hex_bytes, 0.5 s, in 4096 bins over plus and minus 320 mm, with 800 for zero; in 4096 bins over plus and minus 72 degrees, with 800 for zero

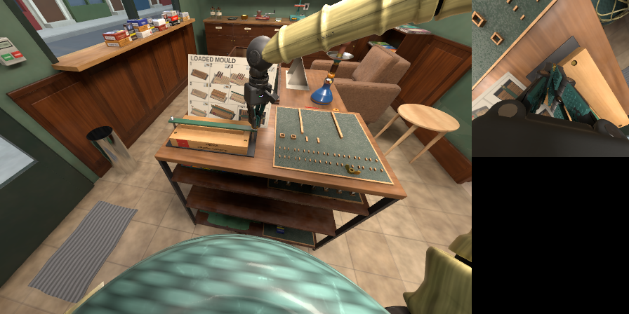R 74 371 527, 0 100 0, -92 0 -39, 4. Camera 492, 0 74 67, 100 0 0

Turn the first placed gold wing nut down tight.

7FF8078017FD7F9B0B72D
